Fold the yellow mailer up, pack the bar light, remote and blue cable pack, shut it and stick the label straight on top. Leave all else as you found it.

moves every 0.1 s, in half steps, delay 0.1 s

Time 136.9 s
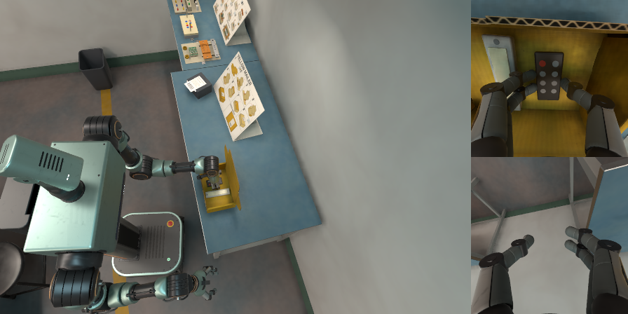C566 R506806238553585503494500600047t500467646i512532647m488532647e401782225 L503838360507600502477500597035t500525645i512472646m488473646e420782355

hold
Lt500492498i500504500m500508499
Lt500497500i500501500m500503500
Lt500501500i500499500m500499500
Lt500502500i500498500m500498500
Lt500503500i500496500m500497500
Lt500504500i500495500m500496500
Lt500508500i500491500m500494500
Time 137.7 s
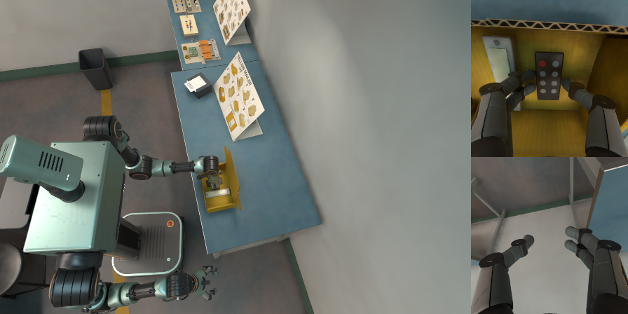C566 R506806238553585503494500600047t500467646i512532647m488532647e401782225 L503838360507600502477500597042t500529646i512469646m488470647e419783355

Li500491501
Li500492501
Lt500503500i500494501
Li500494500
hold
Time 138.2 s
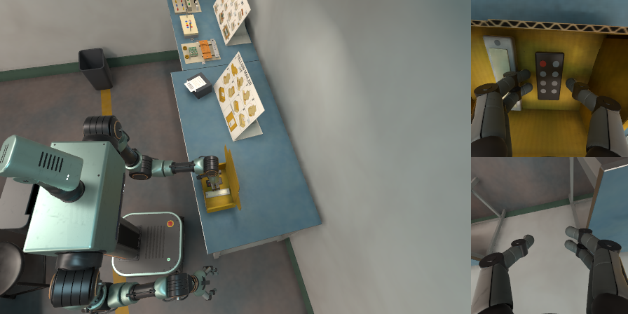C566 R506806238553585503494500600047t500467646i512532647m488532647e401782225 L503838360507600501477500597053t500534646i512463647m488466647e419783355

Lt500502500
Lt500502500
hold
L498492502i500499501
L500458502t500502500
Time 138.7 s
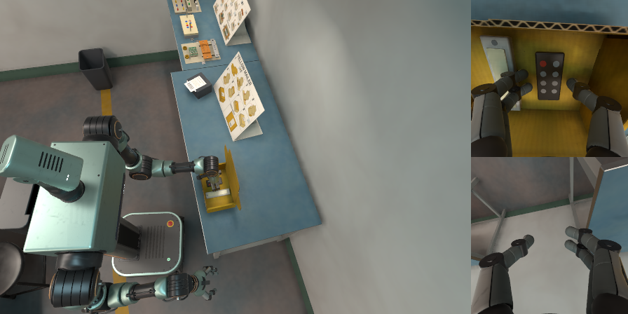C566 R506806238553585503494500600047t500467646i512532647m488532647e401782225 L503838360507600502477500597055t500535646i512460646m488466647e419783355

L500418502i500502501
L500396502i500506500
L496400508t500505500i500500499m500494500
L490432541500496500500t500512500i500491500m500486500
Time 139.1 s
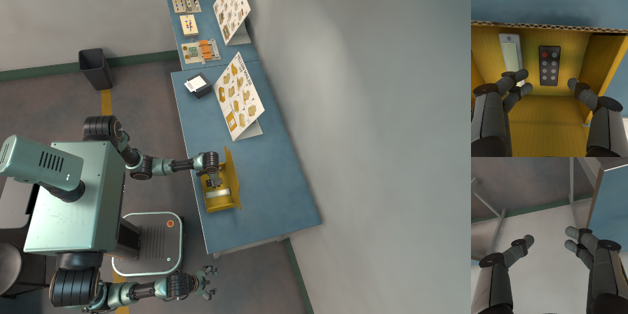C566 R506806238553585503494500600047t500467646i512532647m488532647e401782225 L503822361507600502477500597056t500537646i512462647m488465647e422782355

L481474581500490500500
L476496607500486500500i500493500
L476500607500486500500
L476498607500488498500m500499500
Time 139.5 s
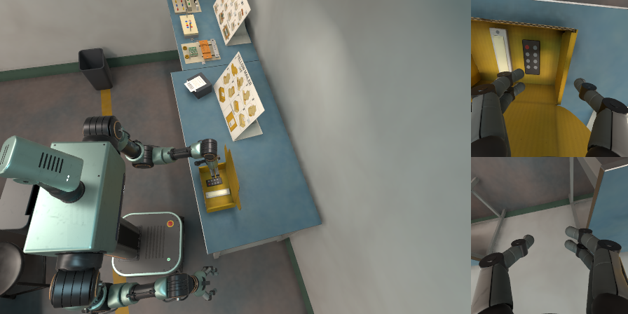C566 R506806238553585503494500600047t500467646i512532647m488532647e401782225 L500816377507600503470500595078t500548646i512453647m488452647e418780378

L476498603500488498500
L476496601502488498500
L476496601502488498500
L476496603500486498500
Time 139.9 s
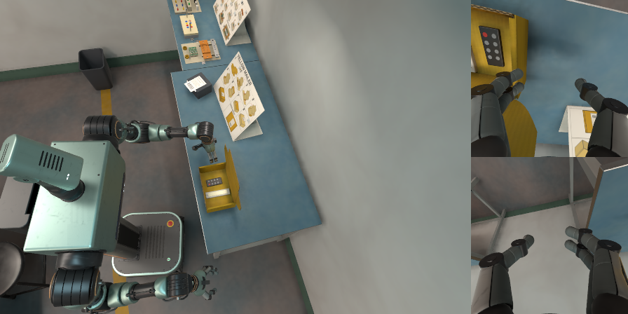C566 R506806238553585503494500600047t500467646i512532647m488532647e401782225 L495816398508600504462499593079t500549646i512452647m488452647e411769402

L476496605500486498500
L474498605500488498500
L476498601500488498500
L476496603502486498500
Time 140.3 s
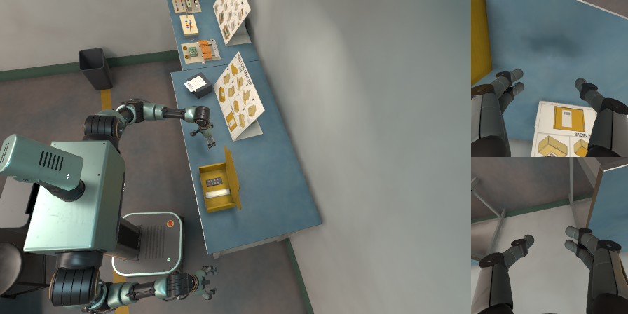C566 R506806238553585503494501600047t500467646i512532647m488532647e401782225 L490816420509599505454500589079t500549646i512452647m488452647e405753420

L476496603502486498500
L474496603502488498500
L474496603500488498500
L476496603502488498500
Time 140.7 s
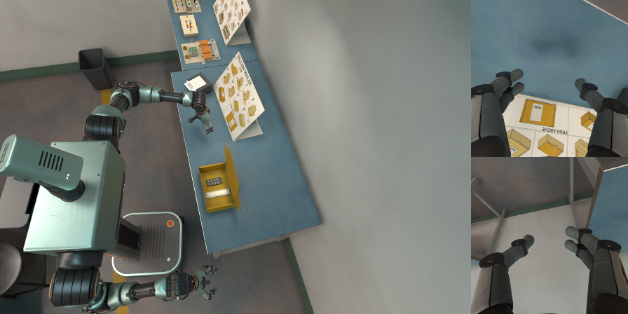C566 R506806238553585503494501600047t500467646i512532647m488532647e401782225 L486816441510599506446500584079t500549646i512452647m488452647e403739429

L476496603502488498500
L476496599502488500500
L476496603500486500500
L476496601502486498500
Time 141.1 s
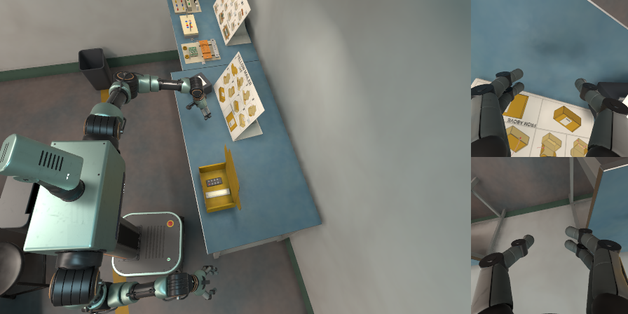C566 R506806238553585503494501600047t500467646i512532647m488532647e401782225 L481815463509599508438500579079t500549646i512452647m488452647e405735430

L479496593502488498500
L484496561502492498500
hold
hold
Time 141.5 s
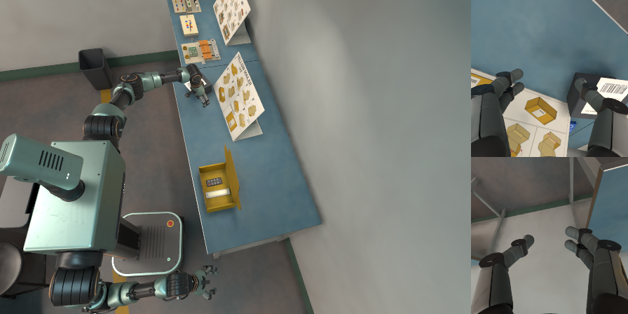C566 R506806238553585503494501600047t500467646i512532647m488532647e401782225 L478815479510599508432501574079t500549646i512452647m488452647e409736430

hold
hold
hold
hold
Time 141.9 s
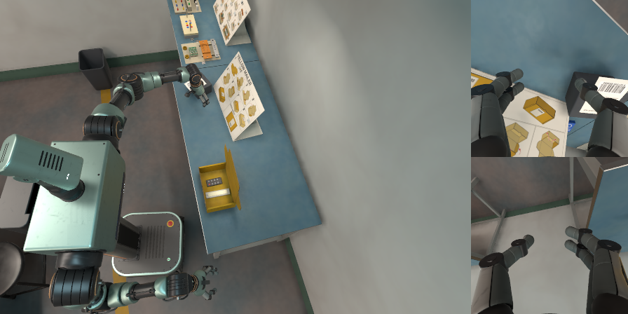C566 R506806238553585503494501600047t500467646i512532647m488532647e401782225 L478815479510599509433500574079t500549646i512452647m488452647e408736430

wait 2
B500502499
B500508498
B500518497
L498500502 B499528496
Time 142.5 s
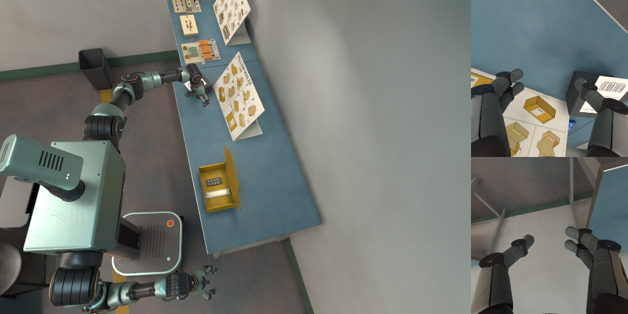C566 R506806239553585503494500600047t500467646i512532647m488532647e400782228 L478815480510599509433500574079t500549646i512452647m488452647e409736433

B499538495
B499545493
B500553492
B499560491
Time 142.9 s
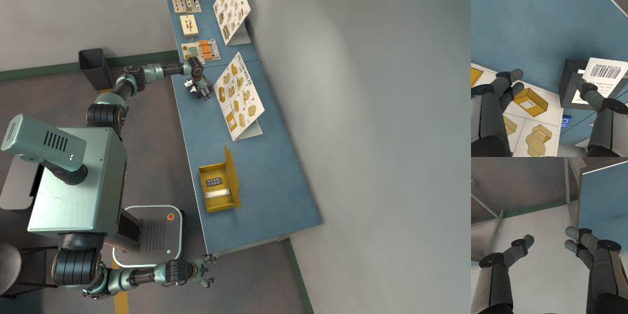C566 R504806254553585502496500600047t500467646i512532647m488532647e398782246 L480815495510599509434500575079t500549646i512452647m488452647e410736450

B499565490
B499568489
B500570489
B499573489
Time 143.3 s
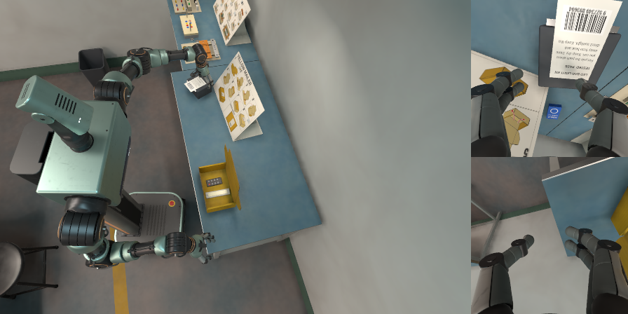C566 R501805278553585500499501600047t500467646i512532647m488532647e394782273 L484815519511599508436500577079t500549646i512452647m488452647e413736477

B499574488
B499572489
B499569490
B499566490
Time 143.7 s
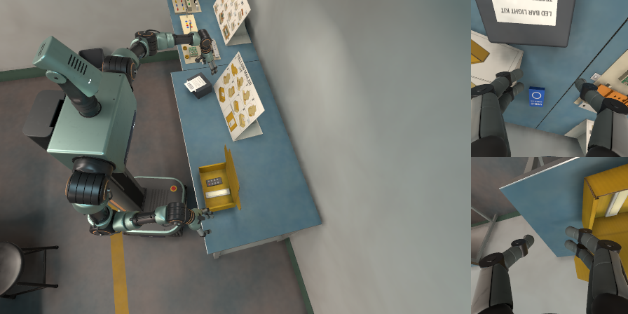C566 R498805304553585498502501600047t500467646i512532647m488532647e392782303 L489816546511599508439500579079t500549646i512452647m488452647e417736507

B499560490
B499554491
B499547493
B500539494
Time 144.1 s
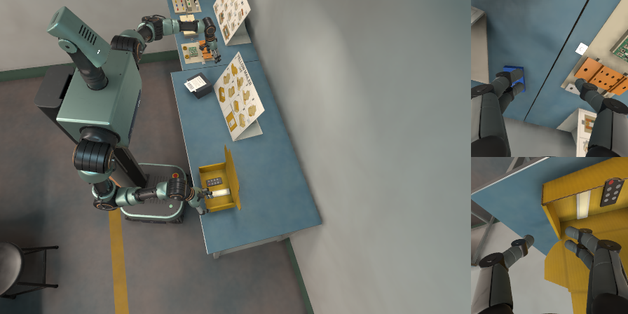C566 R497805326553585497505501600047t500467646i512532647m488532647e390781325 L494815568511599507441500581079t500549646i512452647m488452647e420736529

B500531495
B500520497
B500510499
hold
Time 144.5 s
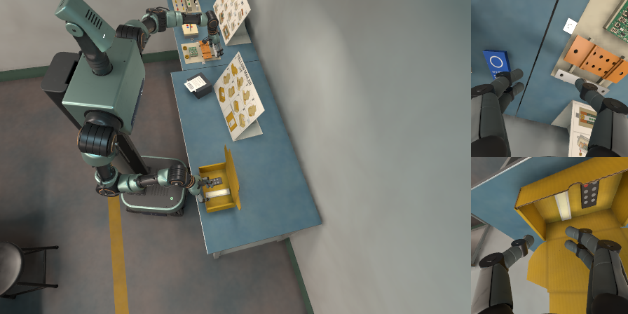C566 R497805336553585496506501600047t500467646i512532647m488532647e390781335 L497816578511599507442501581079t500549646i512452647m488452647e422736538

hold
hold
hold
hold
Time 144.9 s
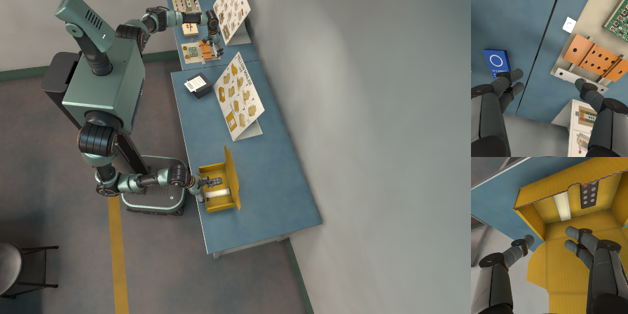C566 R496806335553585496506500600047t500467646i512532647m488532647e390782335 L497815577511599508442500581079t500549646i512452647m488452647e422736538

hold
hold
hold
hold
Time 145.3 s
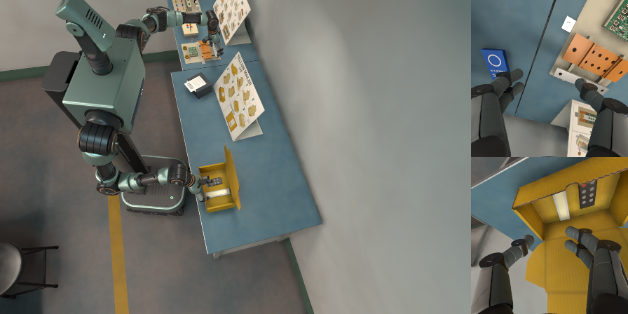C566 R497805336553585496506501600047t500467646i512532647m488532647e390782335 L497815578511599507442500581079t500549646i512452647m488452647e422736538

hold
L521498477
L545498453
L558496440
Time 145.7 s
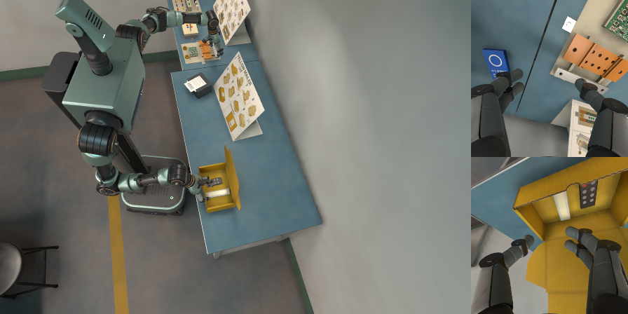C566 R496805336553585496506501600047t500467646i512532647m488532647e390782336 L500815575511599507442500581079t500549646i512452647m488452647e425740536

L558496440
L556496440
L553496445502500500500
L532496466
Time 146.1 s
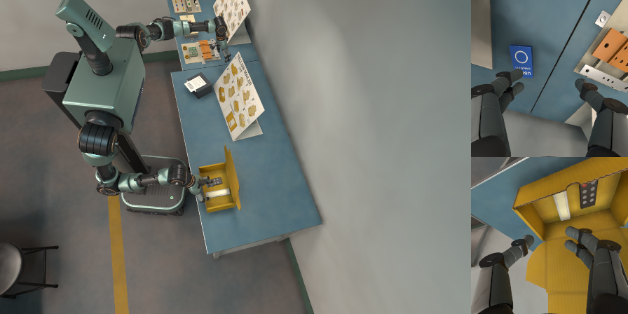C566 R497806336553585496506501600047t500467646i512532647m488532647e390782336 L512815563511599508442500581079t500549646i512452647m488452647e433748529

L511498487
hold
hold
hold
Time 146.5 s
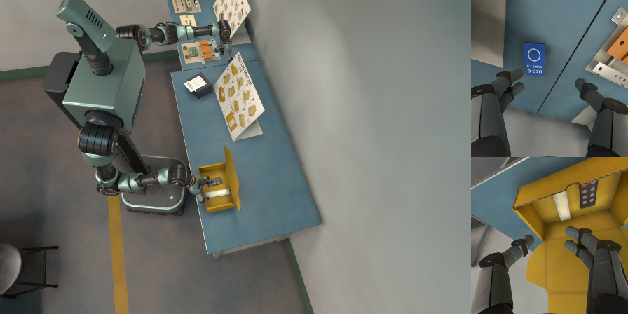C566 R496806336553585496506501600047t500467646i512532647m488532647e390782336 L515815561511599508442500581079t500549646i512452647m488452647e435749527

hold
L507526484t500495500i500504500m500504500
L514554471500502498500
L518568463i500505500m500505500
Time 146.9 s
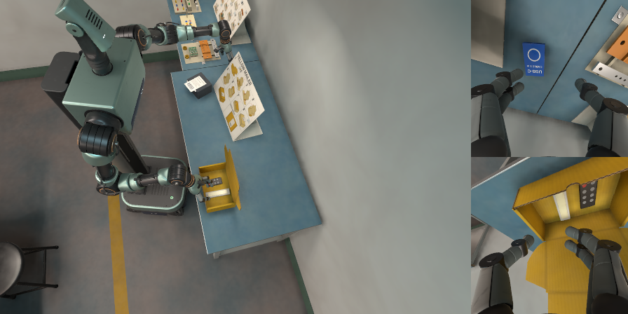C566 R496806336553585496506501600047t500467646i512532647m488532647e390782336 L516819559511599508442500581075t500546646i512454647m488454647e437752524

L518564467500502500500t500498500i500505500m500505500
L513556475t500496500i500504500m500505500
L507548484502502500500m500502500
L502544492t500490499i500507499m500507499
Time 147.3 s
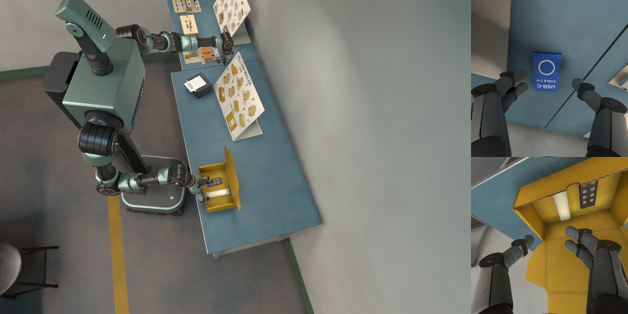C566 R497806336553585496506501600047t500467646i512532647m488532647e390782336 L520832553511599507443500582066t500542646i512459647m488459647e442757517

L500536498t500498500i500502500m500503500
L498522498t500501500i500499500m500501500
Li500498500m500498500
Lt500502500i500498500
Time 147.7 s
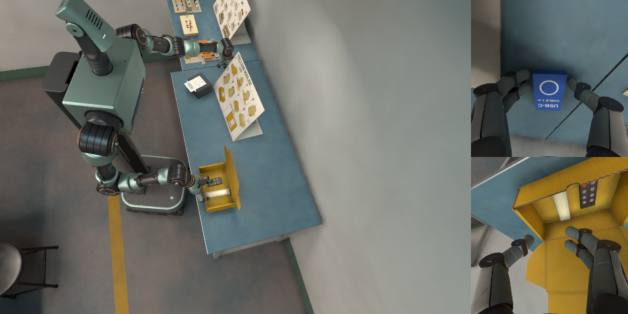C566 R496806336553585496506501600047t500467646i512532647m488532647e390782336 L520838553511599508444500583059t500539646i512463646m488462647e445757514

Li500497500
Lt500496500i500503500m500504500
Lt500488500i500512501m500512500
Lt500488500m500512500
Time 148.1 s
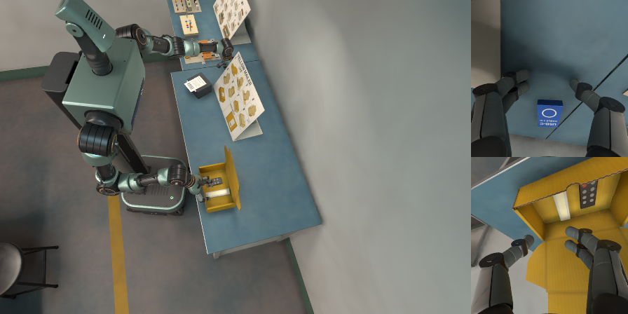C566 R496806336553585496506501600047t500467646i512532647m488532647e390782336 L520838553512599508444500583058t500538646i512463646m488463647e445758514

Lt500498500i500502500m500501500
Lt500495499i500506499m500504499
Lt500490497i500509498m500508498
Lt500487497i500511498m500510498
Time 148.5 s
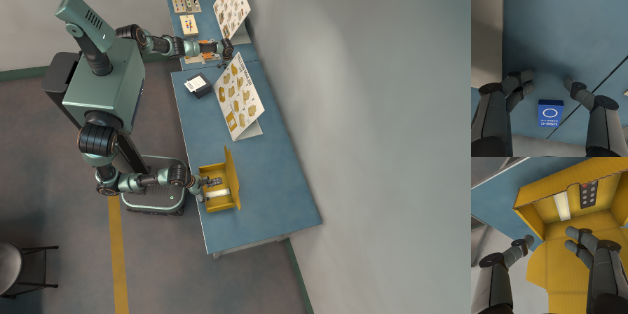C566 R496806336553585496506501600047t500467646i512532647m488532647e390782336 L520838552512599508444500583041t500529645i512470646m488471646e445758514

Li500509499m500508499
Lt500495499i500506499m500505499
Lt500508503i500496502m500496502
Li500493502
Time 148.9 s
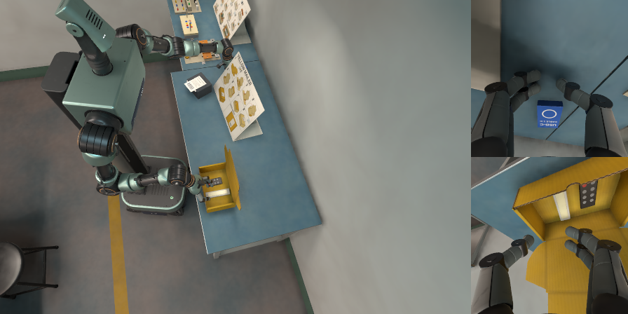C566 R497806336553585496506501600047t500467646i512532647m488532647e390782336 L520839553511599508444500583020t500518643i512480645m488480645e445758514

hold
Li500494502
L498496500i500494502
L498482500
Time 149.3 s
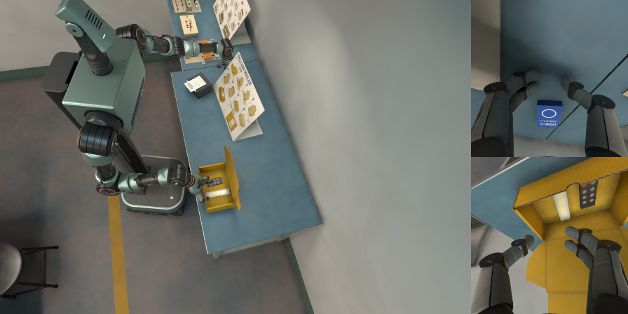C566 R496806336553585496506501600047t500467646i512532647m488532647e390782336 L520838553511599508444500583033t500526646i512476646m488475647e445758514

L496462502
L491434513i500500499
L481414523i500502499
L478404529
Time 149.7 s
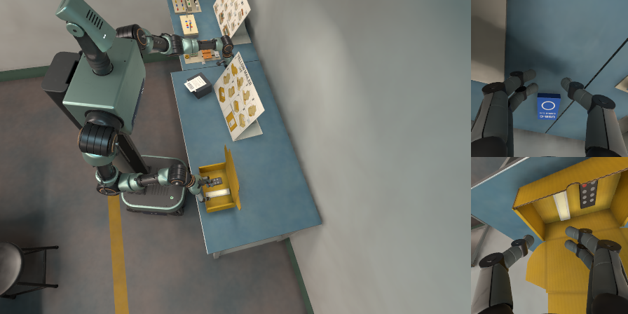C566 R497806336553585496506501600047t500467646i512532647m488532647e390782336 L519829554511599508444499583036t500527646i512472647m488475647e439755520

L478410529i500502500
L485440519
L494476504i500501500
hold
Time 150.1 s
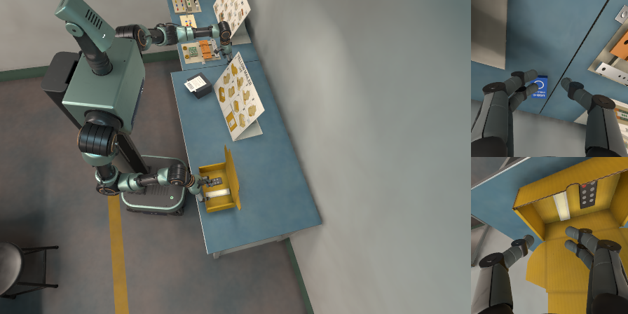C566 R496805336553585496506501600047t500467646i512532647m488532647e390782336 L515815560511599508444499583035t500527646i512474647m488475647e434749527

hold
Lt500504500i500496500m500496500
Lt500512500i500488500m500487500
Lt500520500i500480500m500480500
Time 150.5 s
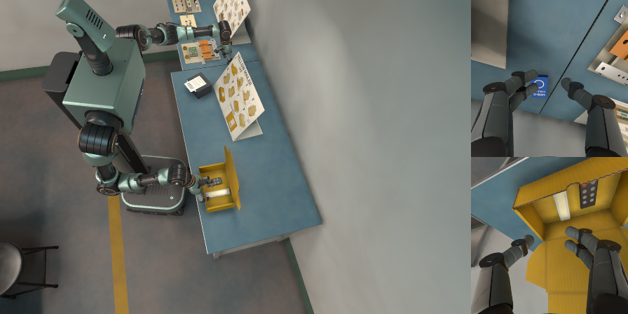C566 R497806336553585496506501600047t500467646i512532647m488532647e390782336 L516815559511599508444500583039t500529646i512472647m488473647e435749527

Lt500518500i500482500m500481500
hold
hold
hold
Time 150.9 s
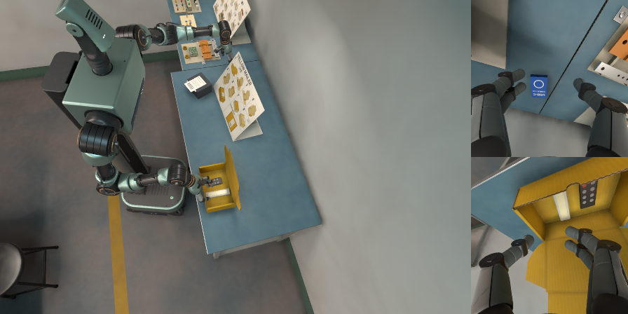C566 R496806336553585496506501600047t500467646i512532647m488532647e390782336 L516815559511599508444500583078t500548646i512454647m488453647e435749527

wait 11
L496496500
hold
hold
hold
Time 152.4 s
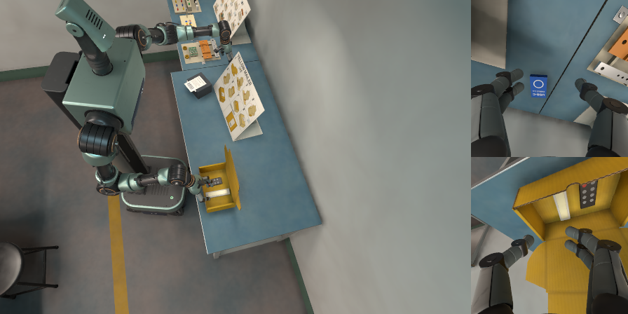C566 R496806336553585496506501600047t500467646i512532647m488532647e390782336 L515815560511599508444500583079t500549646i512453647m488452647e434749527

B499504497
B495514490
B490529480
B485543470
B482553464
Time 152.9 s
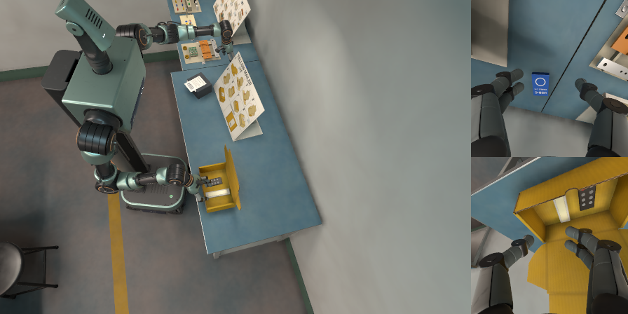C566 R492806338553585495510500600047t500467646i512532647m488532647e383782346 L519814561512599508447499585079t500549646i512453647m488452647e437749535

B481556462
B483552464
B486543469
B490531477
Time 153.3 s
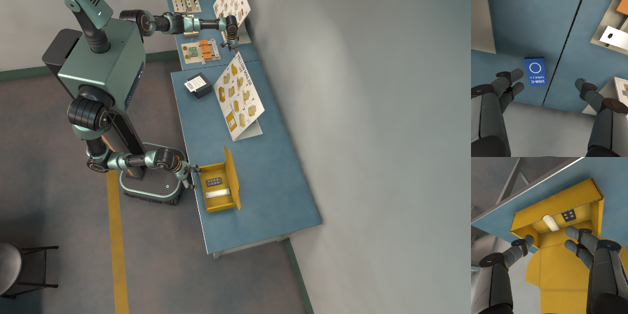C566 R478805353552584488520501598047t500467646i512532647m488532647e372782369 L529816572512599506456500590079t500549646i512453647m488452647e445749552

B495514489
hold
hold
hold
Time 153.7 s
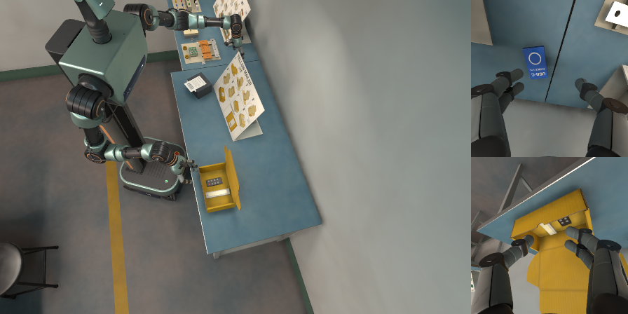C566 R475806355552585487523501597047t500467646i512532647m488532647e370781372 L532815572512599506459500591079t500549646i512453647m488452647e447749554

hold
hold
hold
hold
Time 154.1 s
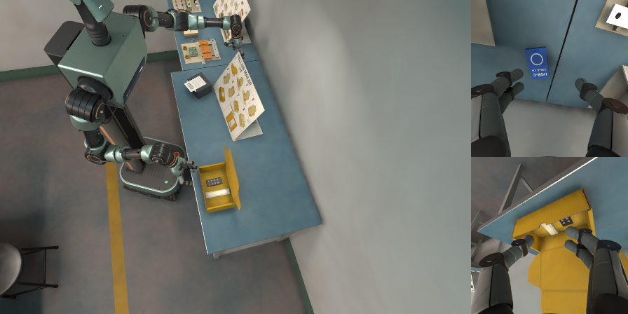C566 R475805355552585487523501597047t500467646i512532647m488532647e370782373 L532815572512599506459500591079t500549646i512453647m488452647e447749554

hold
L510534481500490500500t500497500i500502500m500502500
L521572468500480500500t500495500i500505500m500505500
L524590463500478500500
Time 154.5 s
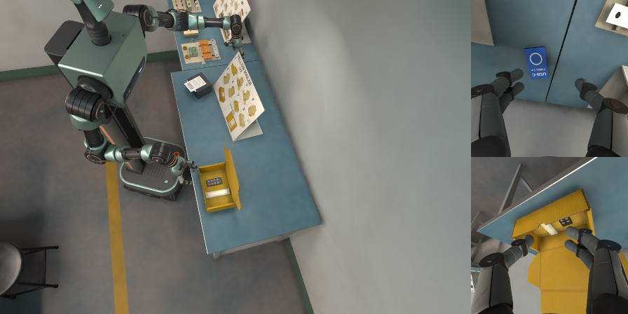C566 R475806355552585487523501597047t500467646i512532647m488532647e370782373 L533820570512599506455500589077t500548646i512454647m488453647e451753548

L520578473501482498500i500505500m500505500
L508566482t500498500i500504500m500505500
L500552492t500497500
L498528499500500500500i500502500m500502500
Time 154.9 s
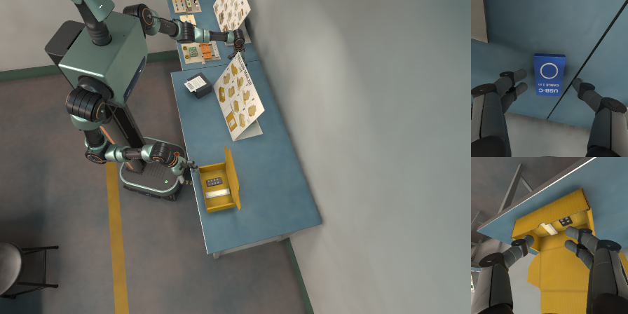C566 R475806355552585487523501597047t500467646i512532647m488532647e370782373 L537836565512599508446500584067t500544646i512459647m488459647e457757539

Lt500494499i500505499m500504499
Lt500499500i500501500m500501500
hold
Lt500496500i500504500m500504500
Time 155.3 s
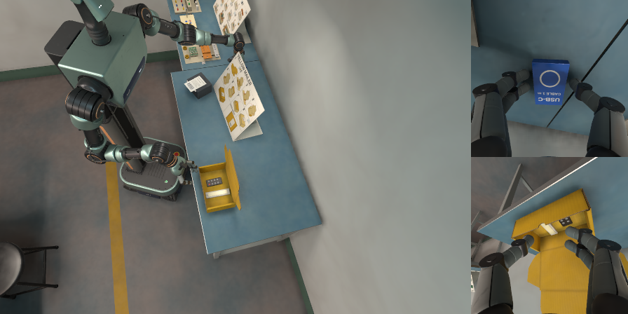C566 R475806355552585487523501597047t500467646i512532647m488532647e370782373 L537838565512599507446500584062t500540646i512462646m488461647e458756538

Lt500488500i500512500m500512500
Lt500488500m500512500
Lt500498500i500502500m500502500
Lt500495498i500503499m500503499
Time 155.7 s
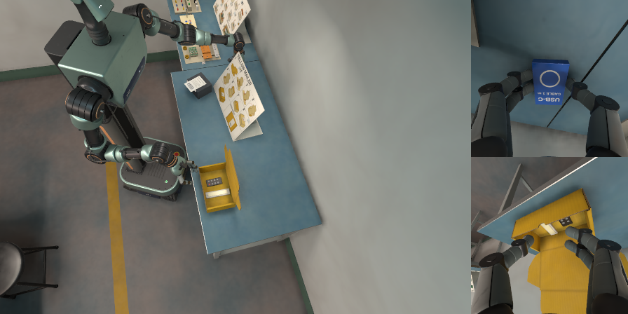C566 R475806355552585487523501597047t500467646i512532647m488532647e370782373 L537838565512599507446500584047t500533646i512469647m488469647e458756538

Lt500490497i500506498m500506498
Lt500489497i500508498m500508498
L498498499t500489498i500509499m500509499
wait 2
L496480499m500508498
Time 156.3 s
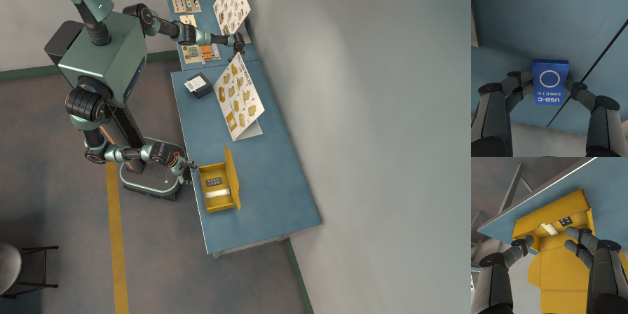C566 R475806355552585487523501597047t500467646i512532647m488532647e370782373 L537838565512599507446500584045t500532645i512469646m488470647e458756538

L495460503
L491434514
L481416525
L477404532
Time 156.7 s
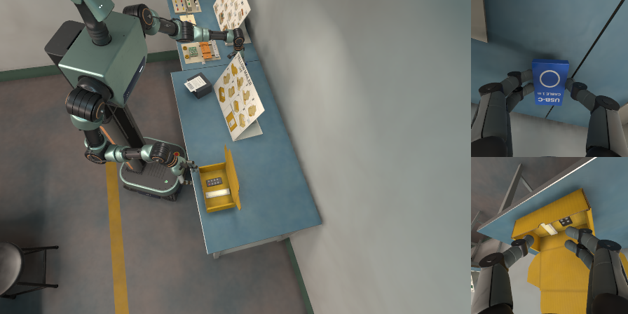C566 R475806355552585487523501597047t500467646i512532647m488532647e370782373 L536827568512599508446500584045t500532645i512469647m488470646e452755545

L476410530500498500500
L486442518
hold
L500496498
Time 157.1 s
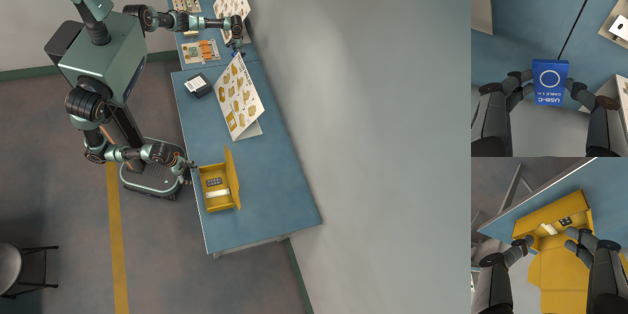C566 R475805355552585487523501597047t500467646i512532647m488532647e370782373 L533815572512599508445500583045t500532645i512469647m488470646e448750553

hold
L493496498502502500500
L470492493511512504500
L447488484520522508500
